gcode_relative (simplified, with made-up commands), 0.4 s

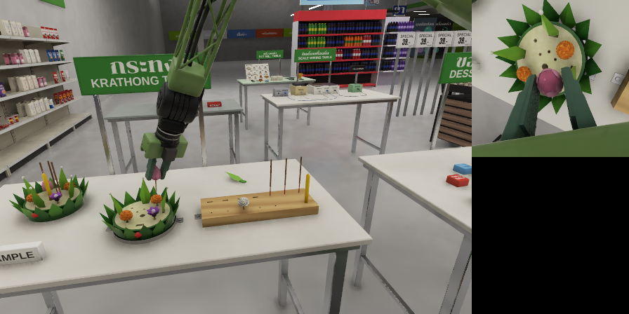R 975 192 150, 39 15 -91, -18 -95 -24, 30. Base. Camera 327 597 490, 60 -71 -36, -77 -63 -3

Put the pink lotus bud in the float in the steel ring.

G91 G1 X52.1 Y24.9 Z-23.4 A-9.9 B-10.2 C7.7 S28.9
